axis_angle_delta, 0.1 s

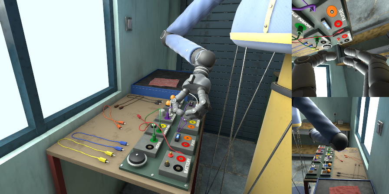R 396 25 158, 46 55 -70, -60 77 21, 18, tips 0 -21 159, 15 20 160, -15 20 160. Base. Camera 600 581 453, -10 -93 -36, -99 10 1

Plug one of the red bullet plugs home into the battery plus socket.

position: 0.3 0.0 -0.2; rotation: 0.50 0.84 -0.20 9.8; gripper: 1.8; thumb: 0.0 0.1 0.0; index: 0.0 0.0 0.0; middle: 0.0 0.0 0.0
base: 0.0 0.0 0.0
